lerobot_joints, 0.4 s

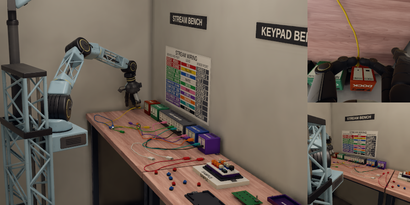R joints -51 58 -38 66 29 57 -61, 830 438 67, 19 -4 -98, 23 97 0, 4, tips 0 -16 159, 30 101 173, 0 11 161, -30 101 173. Torso joints 469. Base. Camera -899 -2158 818, 57 79 -23, 81 -58 1
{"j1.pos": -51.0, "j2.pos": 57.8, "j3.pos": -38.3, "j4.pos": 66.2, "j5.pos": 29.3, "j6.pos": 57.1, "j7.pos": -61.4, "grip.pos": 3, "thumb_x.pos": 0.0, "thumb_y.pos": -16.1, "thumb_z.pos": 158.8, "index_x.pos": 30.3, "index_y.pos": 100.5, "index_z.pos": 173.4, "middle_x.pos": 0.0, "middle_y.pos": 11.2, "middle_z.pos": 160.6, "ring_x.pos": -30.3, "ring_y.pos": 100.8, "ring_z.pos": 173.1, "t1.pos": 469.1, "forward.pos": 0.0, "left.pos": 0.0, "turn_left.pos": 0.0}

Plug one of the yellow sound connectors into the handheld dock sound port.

{"j1.pos": -48.6, "j2.pos": 60.6, "j3.pos": -37.3, "j4.pos": 61.8, "j5.pos": 29.7, "j6.pos": 57.6, "j7.pos": -60.8, "grip.pos": 0, "thumb_x.pos": 0.0, "thumb_y.pos": 0.9, "thumb_z.pos": 147.8, "index_x.pos": 30.3, "index_y.pos": 96.4, "index_z.pos": 174.9, "middle_x.pos": 0.0, "middle_y.pos": -15.3, "middle_z.pos": 142.0, "ring_x.pos": -30.3, "ring_y.pos": 97.0, "ring_z.pos": 175.2, "t1.pos": 469.1, "forward.pos": 0.0, "left.pos": 0.0, "turn_left.pos": 0.0}
